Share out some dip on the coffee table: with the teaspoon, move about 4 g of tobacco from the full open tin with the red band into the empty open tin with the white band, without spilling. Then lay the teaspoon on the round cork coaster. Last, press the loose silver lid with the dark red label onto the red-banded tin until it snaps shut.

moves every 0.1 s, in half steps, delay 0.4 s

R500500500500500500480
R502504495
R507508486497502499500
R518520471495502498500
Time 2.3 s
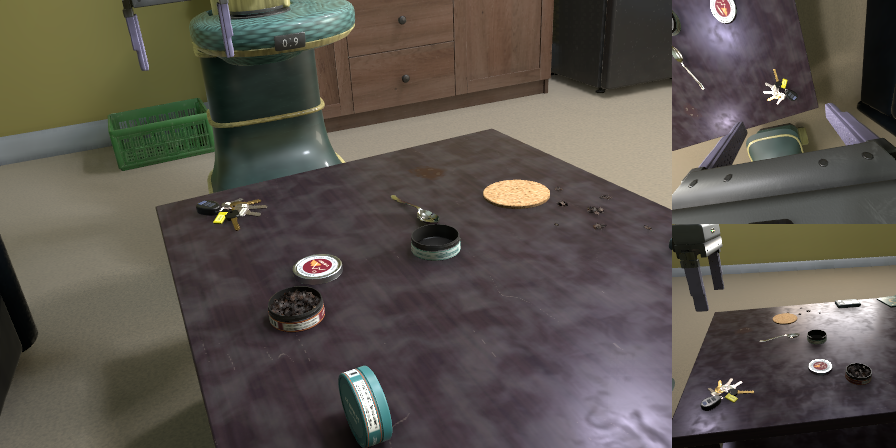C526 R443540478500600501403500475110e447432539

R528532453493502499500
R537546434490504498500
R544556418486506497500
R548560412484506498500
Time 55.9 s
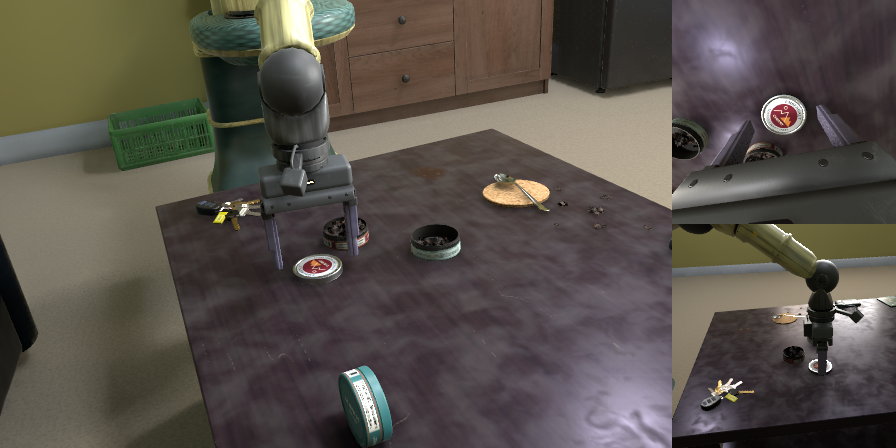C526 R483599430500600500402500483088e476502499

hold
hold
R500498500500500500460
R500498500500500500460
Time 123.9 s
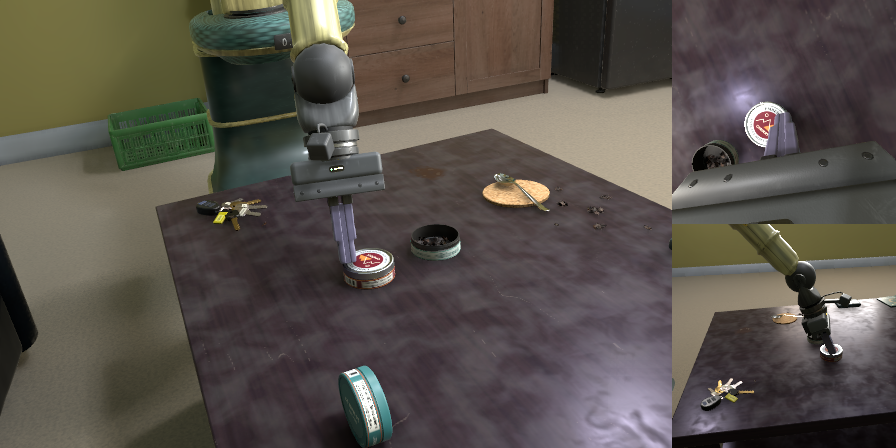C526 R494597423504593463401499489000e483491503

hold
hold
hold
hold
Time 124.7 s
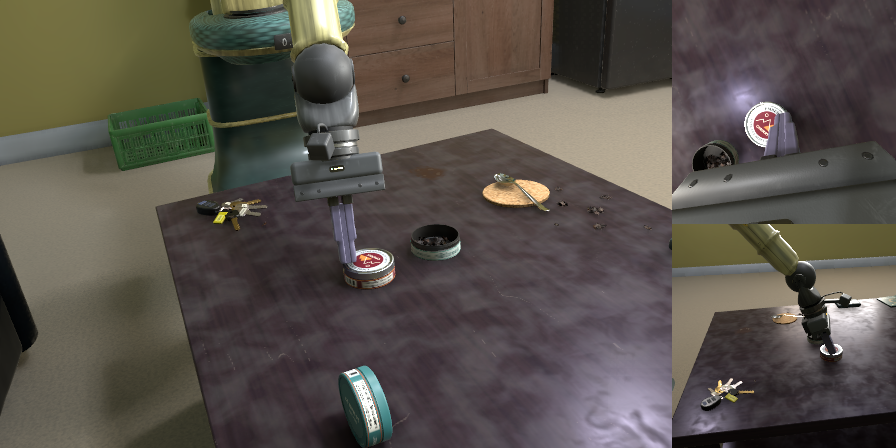C526 R494597423504593463401499489000e484491503

hold
hold
hold
hold
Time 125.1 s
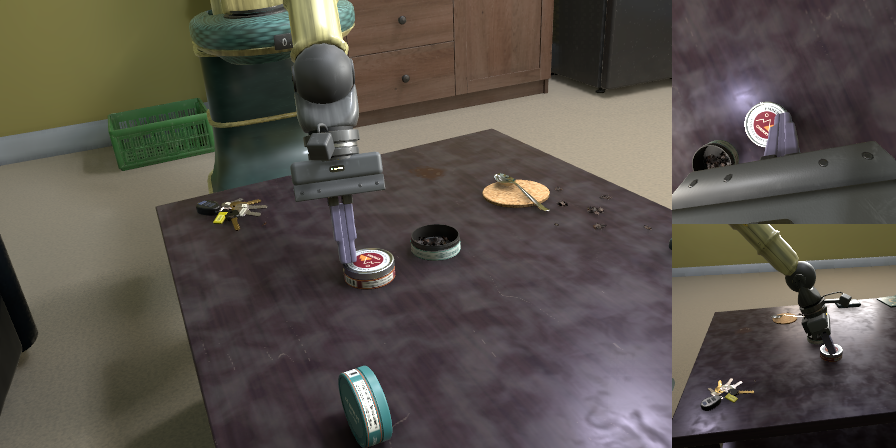C526 R494597423504593463401499489000e484491503

hold
hold
hold
hold
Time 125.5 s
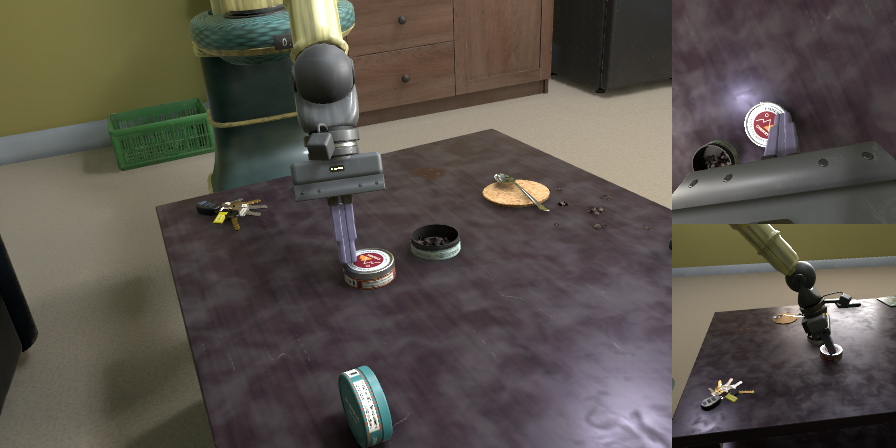C526 R494597423504593463401499489000e484491503

hold
hold
hold
hold
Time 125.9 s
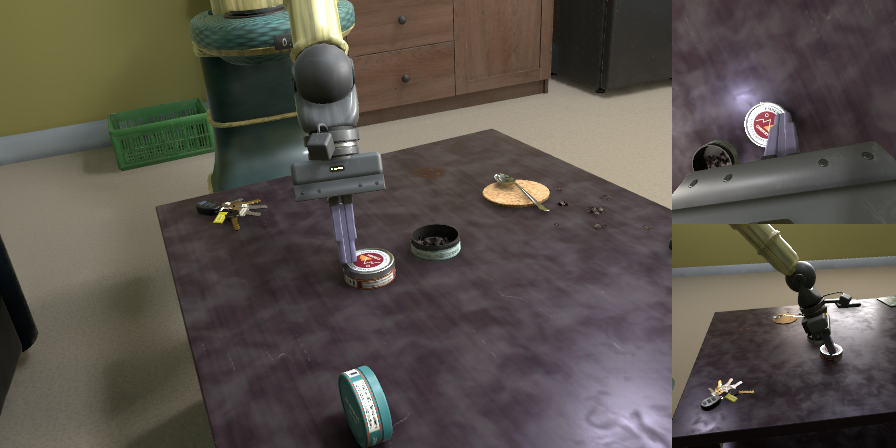C526 R494597423504593463401499489000e484491503

hold
hold
hold
hold
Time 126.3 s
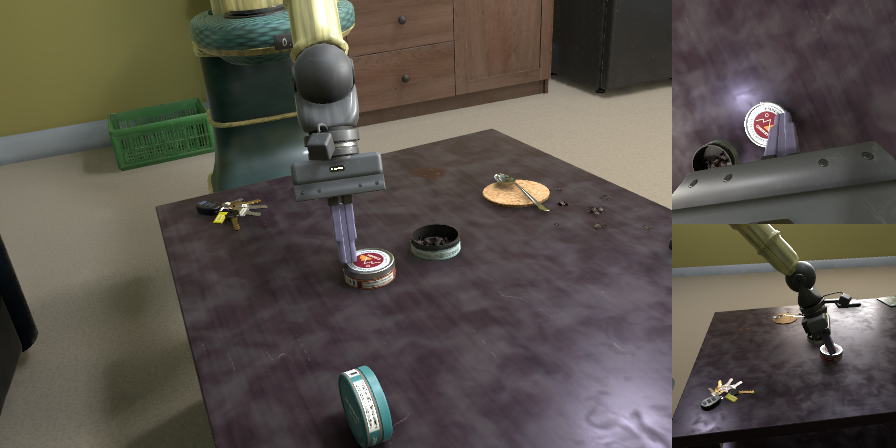C526 R494597423504593463401499489000e484491503

R500532511
R500520511
R500500511
R501480508
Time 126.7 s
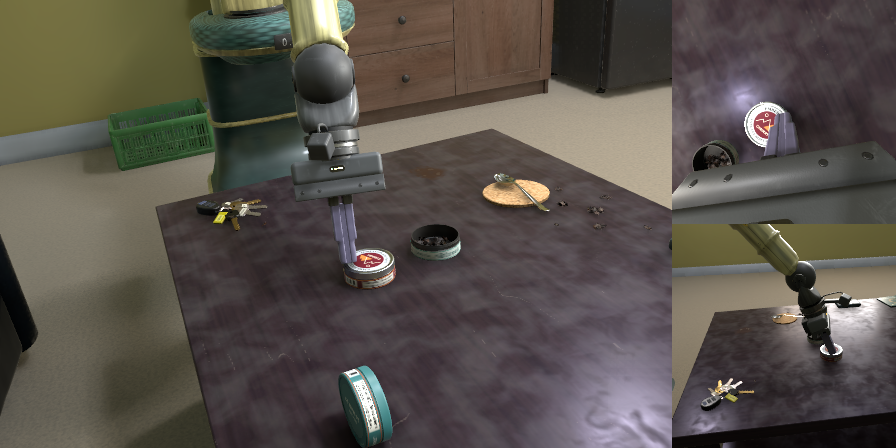C526 R494597423504593463401499489000e484491503

R501470502
R500472500
R500488500
hold
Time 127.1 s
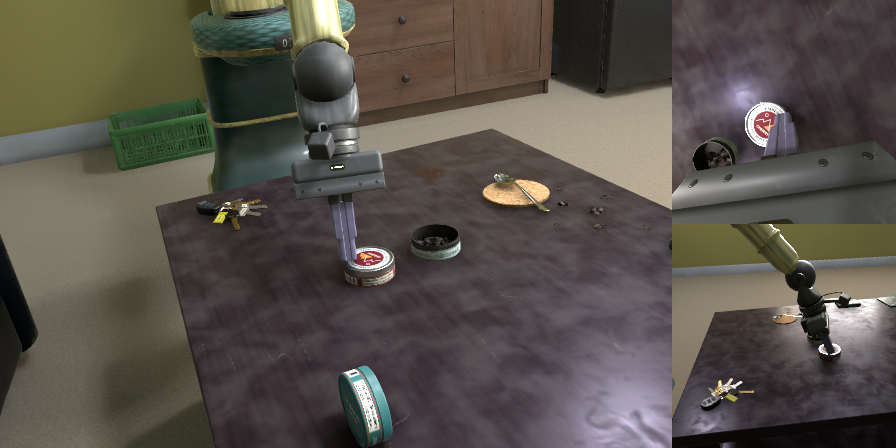C526 R494597424503594466401500489000e484490503

hold
hold
hold
hold
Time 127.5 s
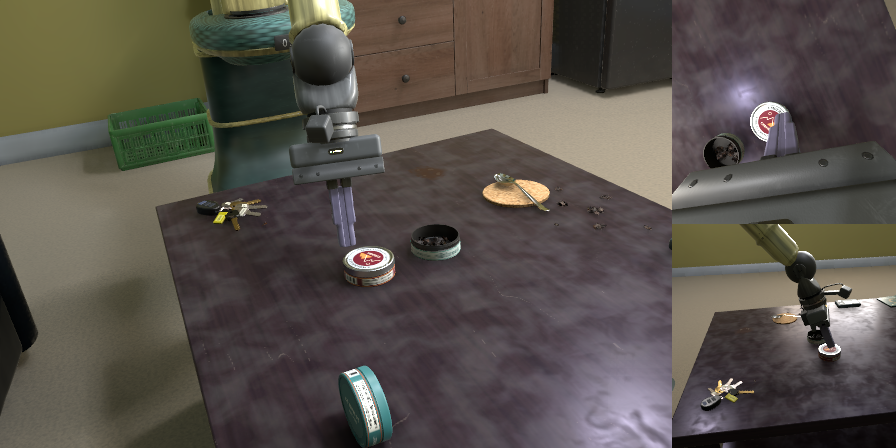C526 R494592424503594466401500489000e483486504

R501500502500500500540
R503500501500500500540
R507502501500500500540
R510504502500500500540
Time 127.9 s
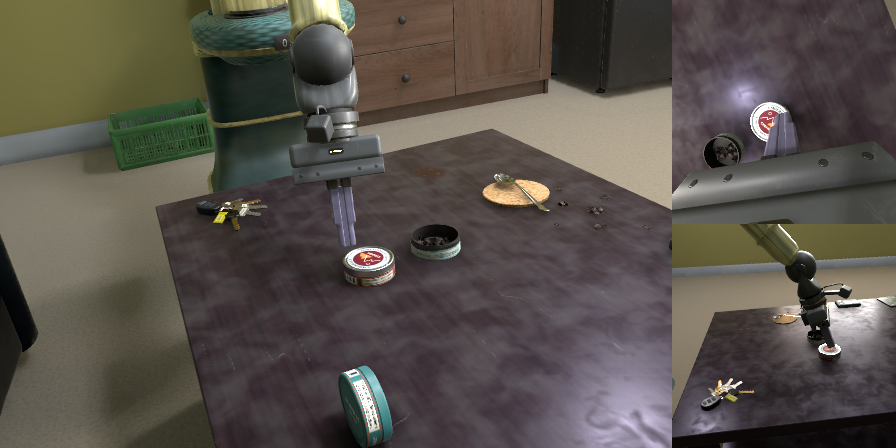C526 R494592424503594466401500489000e483486504

R512504503500500500540
R512502503500500500527
R513504505
R513504505
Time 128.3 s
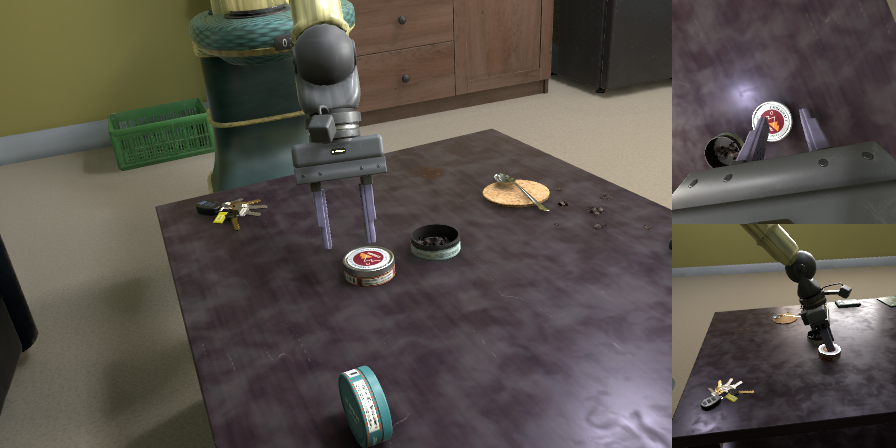C526 R495592424503594466401500489054e484486504

R512508503
R512512502
R509524501
R505534496
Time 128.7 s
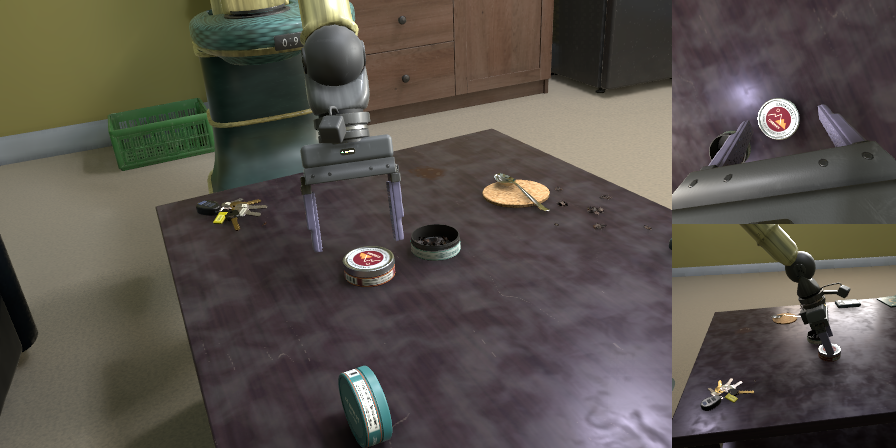C526 R497593425503594466401500489091e486487505

R502534495
R500526496
R498516496
R499510498
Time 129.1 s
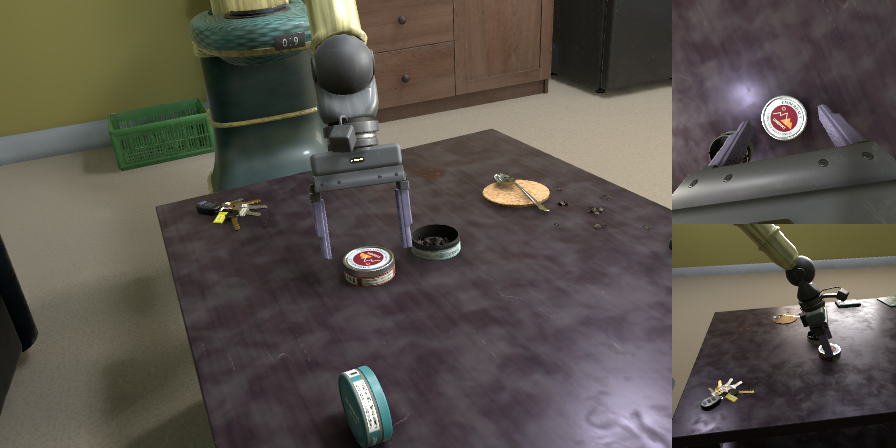C526 R500597426503594466401500489091e488490504

hold
hold
R500500500499500498460
R500500500500500500460
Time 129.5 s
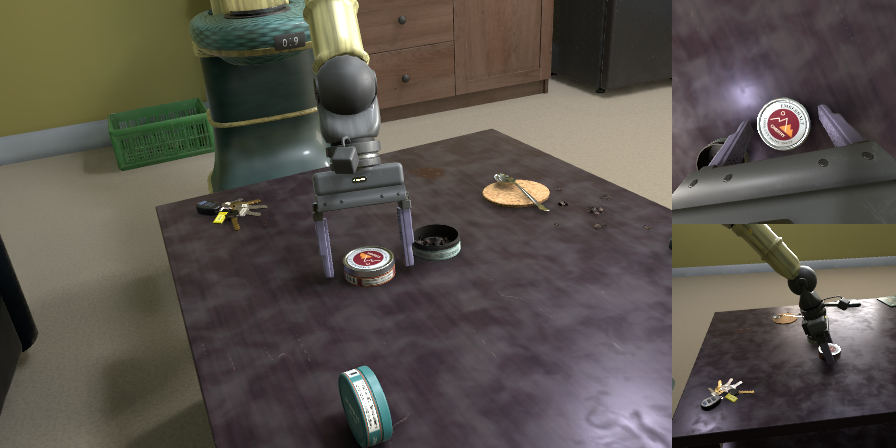C526 R500602425503594466401499489091e488495503

R500500500500500500460
R500500500500500500490
R498500501500500500490
R500500500500500500490
